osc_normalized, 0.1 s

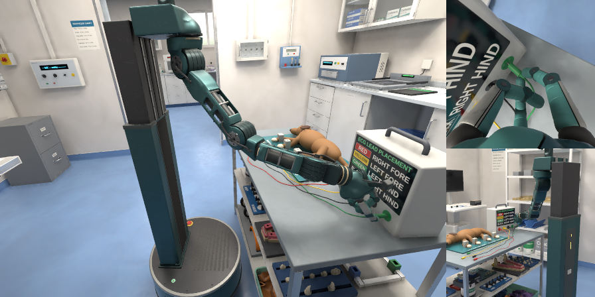R 673 -323 52, 57 -17 -80, -82 -19 -54, 19, tips 0 30 107, 10 6 153, -10 6 153. Base. Camera 266 -830 518, -8 91 -42, 100 6 -5

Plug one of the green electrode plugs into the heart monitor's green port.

[0.000, 0.000, 0.000, 0.000, 0.000, 0.000, 0.96, 0.000, 0.000, 0.000, -0.013, -0.010, -0.008, 0.022, -0.014, -0.011, 0.000, 0.000, 0.000]
